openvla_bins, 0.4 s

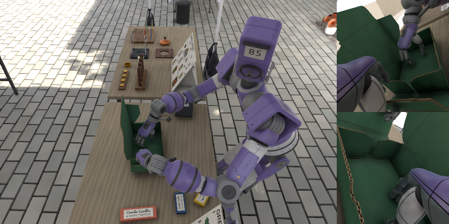R -119 172 1433, -2 74 67, -71 46 -53, 45, tips 14 15 124, 20 76 125, 4 75 125, -13 77 122. L -109 251 1227, -13 61 78, 54 71 -46, 29, tips 15 -16 107, 16 -76 108, 6 -44 74, -10 -40 66. Base. Camera 1108, 1 -74 -67

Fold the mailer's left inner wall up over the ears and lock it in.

128 128 128 128 128 128 79 128 128 128 128 128 128 128 128 128 128 128 128 127 83 149 128 147 145 70 128 127 127 128 128 128 128 128 128 128 128 128 128 128 128
